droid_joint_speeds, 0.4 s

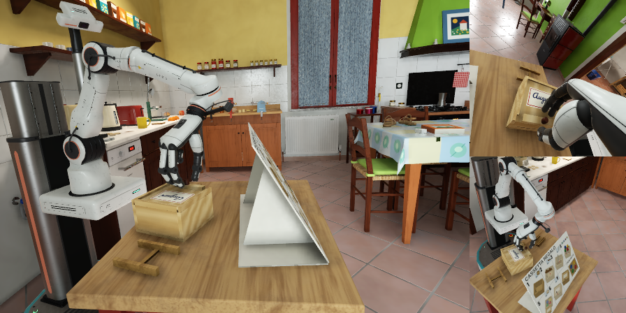R joints -3 19 95 -62 103 95, 570 -94 879, 2 4 -100, -44 -89 -4, 36, tips 21 38 176, 33 96 178, 9 96 178, -14 56 92, -30 56 84. Torso joints 366. Base. Camera 989 -777 1122, -34 91 -23, 94 34 -6

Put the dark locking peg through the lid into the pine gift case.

[0.00, -0.03, -0.05, -0.04, 0.09, -0.08, 0.58, 0.000, -0.030, 0.000, 0.001, 0.026, 0.001, 0.000, 0.025, 0.000, 0.000, 0.000, 0.003, 0.000, 0.000, 0.000, 0.000, 0.000, 0.000, 0.000]
